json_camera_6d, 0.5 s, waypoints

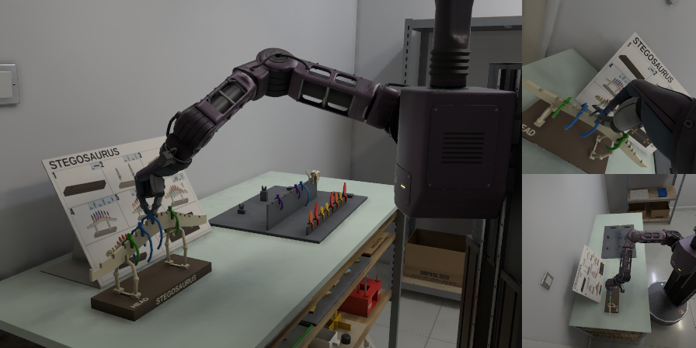R -227 72 1020, -5 97 24, -88 -16 45, 0, tips 13 31 104, 13 47 105, 6 38 55, -8 35 49, -18 34 44. Base. Camera 474, 0 -98 -22
{"arm": {"position": [-0.227, 0.072, 1.020], "rotation": [-0.475, 0.186, -0.860, -0.878, -0.160, 0.451], "gripper": 0.000, "thumb": [0.013, 0.031, 0.104], "index": [0.013, 0.047, 0.105], "middle": [0.006, 0.038, 0.055], "ring": [-0.008, 0.035, 0.049], "little": [-0.018, 0.034, 0.044]}, "base": [0.000, 0.000, 0.000]}

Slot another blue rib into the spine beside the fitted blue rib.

{"arm": {"position": [-0.227, 0.078, 1.021], "rotation": [-0.476, 0.185, -0.860, -0.878, -0.160, 0.451], "gripper": 0.000, "thumb": [0.013, 0.037, 0.102], "index": [0.014, 0.040, 0.103], "middle": [0.006, 0.038, 0.054], "ring": [-0.009, 0.035, 0.049], "little": [-0.018, 0.034, 0.045]}, "base": [0.000, 0.000, 0.000]}
